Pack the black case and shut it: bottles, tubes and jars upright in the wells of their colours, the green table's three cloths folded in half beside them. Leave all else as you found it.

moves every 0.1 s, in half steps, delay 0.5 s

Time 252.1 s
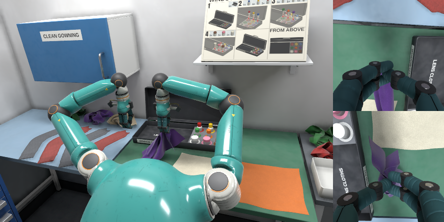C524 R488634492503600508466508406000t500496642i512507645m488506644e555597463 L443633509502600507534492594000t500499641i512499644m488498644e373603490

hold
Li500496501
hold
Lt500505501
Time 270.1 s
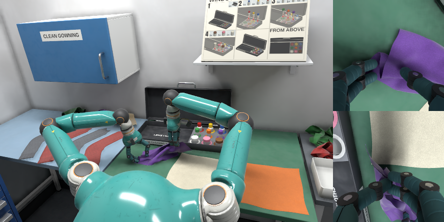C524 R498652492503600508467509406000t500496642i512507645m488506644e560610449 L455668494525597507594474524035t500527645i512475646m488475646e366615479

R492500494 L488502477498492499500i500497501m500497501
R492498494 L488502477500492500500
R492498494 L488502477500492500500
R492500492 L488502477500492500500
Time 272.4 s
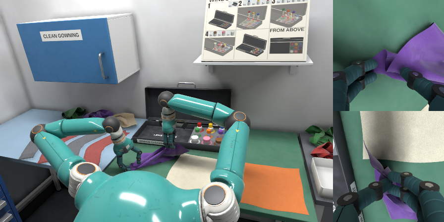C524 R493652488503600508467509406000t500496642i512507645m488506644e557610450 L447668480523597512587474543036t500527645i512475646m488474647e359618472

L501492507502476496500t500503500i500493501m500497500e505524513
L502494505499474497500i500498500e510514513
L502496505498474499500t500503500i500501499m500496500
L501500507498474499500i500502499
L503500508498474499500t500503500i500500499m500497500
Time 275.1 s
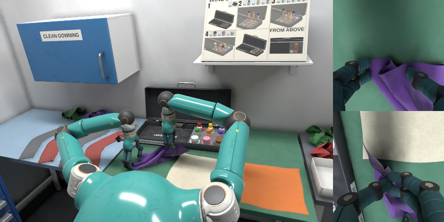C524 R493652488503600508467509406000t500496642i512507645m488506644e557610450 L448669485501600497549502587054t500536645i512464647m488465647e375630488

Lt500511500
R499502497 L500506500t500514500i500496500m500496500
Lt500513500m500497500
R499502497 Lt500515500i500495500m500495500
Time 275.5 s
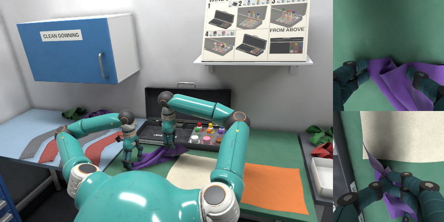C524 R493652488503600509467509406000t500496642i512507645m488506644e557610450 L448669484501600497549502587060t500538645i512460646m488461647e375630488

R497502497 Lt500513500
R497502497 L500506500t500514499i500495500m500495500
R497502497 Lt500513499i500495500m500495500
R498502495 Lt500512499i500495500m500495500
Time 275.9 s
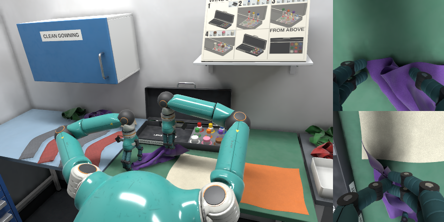C524 R493652487503600509467509406000t500496642i512507645m488506644e557610450 L448669484501600497549502587067t500542645i512458646m488458647e374630488

R498502495 Lt500509499i500496500m500496500
R499502497 L500504500500500500500t500508499i500496500m500496500
R499504497 Lt500507499i500496500m500496500
R498504495 Li500496500m500496500
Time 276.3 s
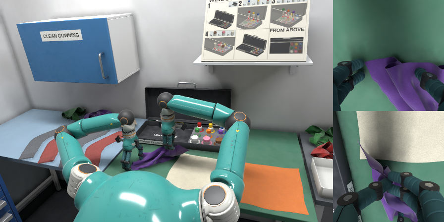C524 R492653486503600509467509406000t500496642i512507645m488506644e557610450 L448670484501600497549502587085t500554645i512452646m488452647e374630488

R498502495 Li500495500m500496500
R498502495 L498502499t500504499i500496500m500496500
R498502495 Li500496500m500496500
R497502497 Lt500504500i500496500m500496500
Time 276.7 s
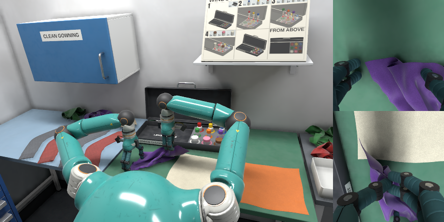C524 R492653485503600509467509406000t500496642i512507645m488506644e558610450 L448670483501600497549502587096t500561645i512448647m488448647e374630488

R497502497 L500502500i500496500m500496500
R498502495 Lt500504500i500496500m500496500
R498502495 L500502500i500496500m500496500
Lt500505500i500496500m500496500
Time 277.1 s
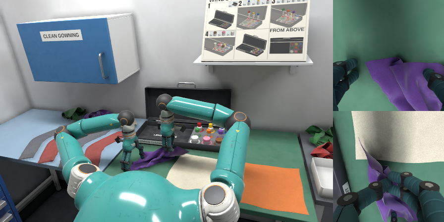C524 R491654484503600509467509406000t500496642i512507645m488506644e558610450 L448670483501600497549502587104t500565644i512443647m488443647e374630488

R499502497 L501502498t500505500i500496500m500496500
R497502497 L501502498500502500500t500506499i500496500m500496500
Li500497500m500496500
L500502500498500499500i500496500m500496500
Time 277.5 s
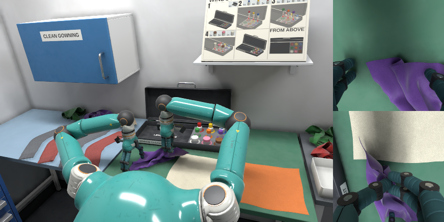C524 R491654483503600509467509406000t500496642i512507645m488506644e558610450 L448670483502600497549502587112t500567645i512438647m488438647e374629488

R501500498 Lt500502500m500496500
L500502500500500500500t500502501i500496500m500496500
L500502500t500500502m500498500
R500502500 L500502500t500498502
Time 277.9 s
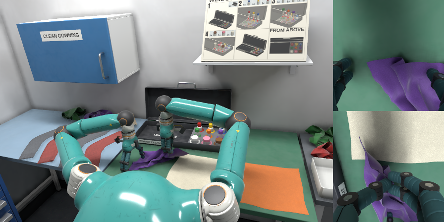C524 R490654482503600509467509406000t500496642i512507645m488506644e558610450 L448670483502600497550501587121t500571645i512433647m488433647e374629488

hold
Lt500498501
hold
hold
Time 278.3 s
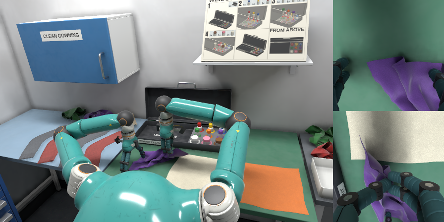C524 R490654482503600509467509406000t500496642i512507645m488506644e558610450 L448670483502600497550501587126t500574645i512428647m488428647e373629487

L501502503497500503500t500497500i500503500m500503500
L505500504494498504500t500496501i500504501m500504501
L506500507491498505500t500489503i500509503m500509503
L504498506491498505500t500486503i500511503m500511503
L505500504491498505500t500500499i500501499m500501499
L505500504491498507500t500500498i500499498m500498498
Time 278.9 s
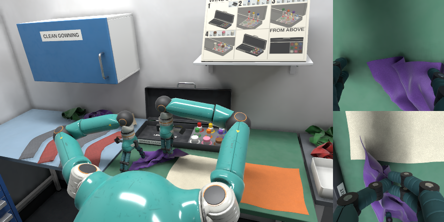C524 R490655482503600509467509406000t500496642i512507645m488506644e558610450 L448670483502600498549501587126t500573646i512427647m488427647e374629487

L503502503t500506498i500498497m500498497
L504504506497498503500i500502499m500501499
L506504507i500503499m500503499
L506504507498498504500i500505500m500504500
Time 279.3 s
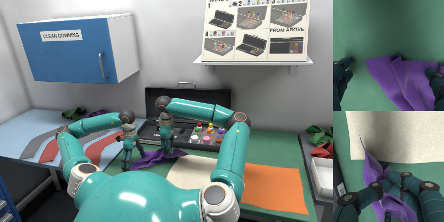C524 R490655482503600508467509406000t500496642i512507645m488506644e558610450 L449669484500600494548505587115t500567648i512435649m488435649e376630489

L504504506i500505500m500504500
L503504508497498503500i500505500m500505500
L505504509i500505500m500505500
R499500502 L505506509497498501500i500505500m500505500
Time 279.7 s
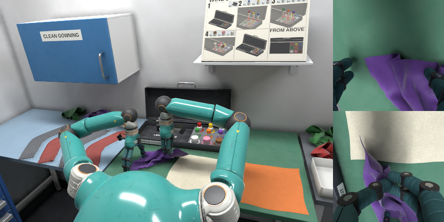C524 R490655481503600509467509406000t500496642i512507645m488506644e558610450 L449668485498600491547509588114t500568646i512436647m488436647e378630490

L504506506499496502500i500505500m500505500e502494501
L504506506498496504500i500505500m500505500e504490502
L505506509497498503500i500505500m500505500
L504506510497498503500i500505500m500505500
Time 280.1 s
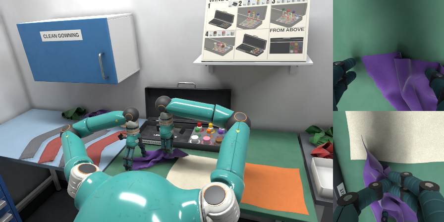C524 R490655481503600509467509406000t500496642i512507645m488506644e558610450 L450668486497599490545510588109t500568646i512442647m488441647e380630491

L505508509497498503500i500505500m500505500
L503508508497498503500i500505500m500505500
L503508508497498503500i500505500m500505500
L505508509i500504500m500505500
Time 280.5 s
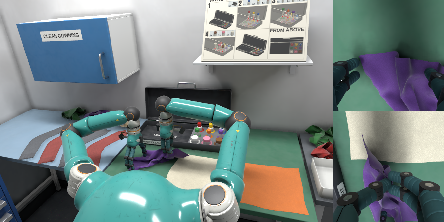C524 R490654481503600509467509406000t500496642i512507645m488506644e558610450 L451668487496600491544510589103t500567647i512447647m488446647e381629491

L501512507503498499500t500491499i500505500m500504500
L501514503508498497500t500482500i500510500m500510500
L498514499510500498500t500473499i500517498m500517498
L497510497508500497500t500471499i500519498m500519498
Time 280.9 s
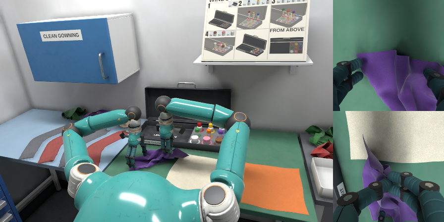C524 R490654481503600509467509406000t500496642i512507645m488506644e558610450 L452668488496599490543511590096t500566647i512453646m488452647e382629492

Lt500473497i500517497m500517497
Lt500484498i500510499m500510499
L499506497t500490498i500508500m500508500
Lt500495500i500506501m500506501
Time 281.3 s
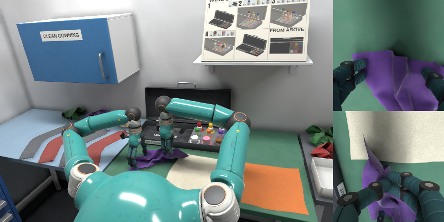C524 R490655482503600508467509406000t500496642i512507645m488506644e558610450 L453669489498600495542506591085t500561646i512459646m488458647e381629492

Lt500497500i500504501m500504501
Lt500498500
Li500501501m500501501
Lt500499500
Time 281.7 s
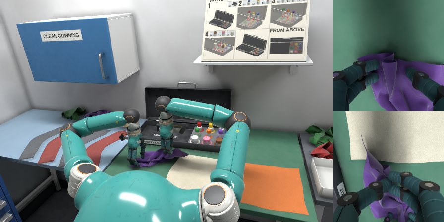C524 R490655482503600508467509406000t500496642i512507645m488506644e558610450 L452670489500600499542501591038t500534645i512479644m488478644e380629491

Lt500500501i500497501m500497501
L497506497t500501501i500491501m500492501
L498506495t500502501i500483501m500484501
L498506495t500505501i500480501m500481501
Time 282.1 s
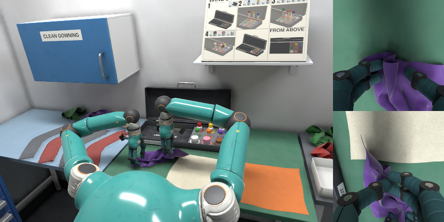C524 R490655482503600508467509406000t500496642i512507645m488506644e558610450 L452670489500600499542501591032t500534645i512484645m488483645e380629491

L496506494t500501500i500484500m500486500
R500500500 Lt500505500i500484500m500486500
L497506497t500505500i500486499m500487499
L497506497t500509500i500485499m500486499
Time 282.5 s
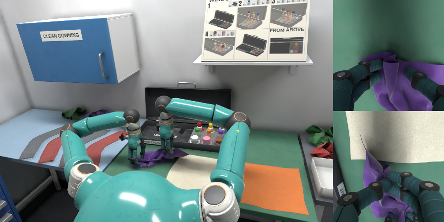C524 R490655482503600509467509406000t500496642i512507645m488506644e558610450 L452670489500600499542501591036t500535645i512482646m488481646e379629491

L497506497t500511500i500487499m500489499
L496506498t500517500i500496501m500496501
L498506499t500517500i500498501m500497501
L498506499t500522499i500499501m500498501
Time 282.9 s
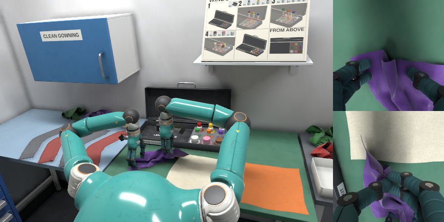C524 R490655482503600508467509406000t500496642i512507645m488506644e558610450 L452670488500600499542501591059t500538645i512462647m488462647e379629490

L498506499t500519498i500495500m500495500
Lt500519497i500494500m500495500
L497504497i500489500m500492500
L495504496t500511498i500484500m500491500
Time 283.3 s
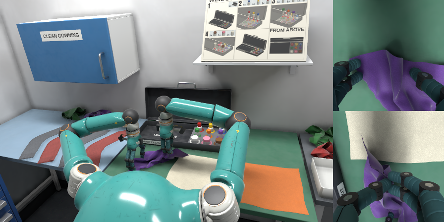C524 R490654481503600509467509406000t500496642i512507645m488506644e558610450 L451670487500600499542501591077t500544645i512449646m488450646e379629490

Lt500499502i500482499
Lt500493503i500484498
Lt500490503i500490498
L499502497t500489502i500498499
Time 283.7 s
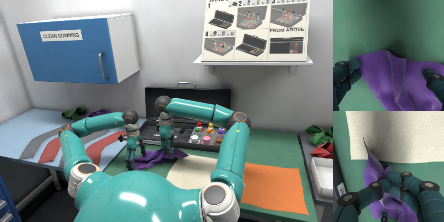C524 R490655482503600508467509406000t500496642i512507645m488506644e558610450 L451670487499600498542502591104t500568644i512449647m488446647e378629490

Lt500490502i500502501
Lt500488502i500507502m500503500
Lt500484503i500511503m500508501
Lt500478503i500515503m500513502
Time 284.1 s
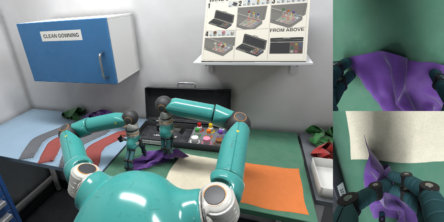C524 R490655482503600508467509406000t500496642i512507645m488506644e558610450 L451670486499600498542502591120t500572644i512431646m488438647e378629490

hold
Lt500486502i500508502m500505501
Lt500493500i500502500m500500499
Lt500497500i500500499m500497499
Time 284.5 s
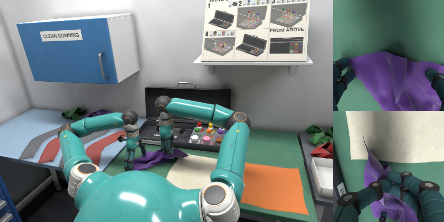C524 R490655482503600508467509406000t500496642i512507645m488506644e558610450 L451670486500600499542501591115t500567645i512431646m488438647e378629490

hold
Lt500498500i500501499m500498499
Li500500499
L498504499t500499499
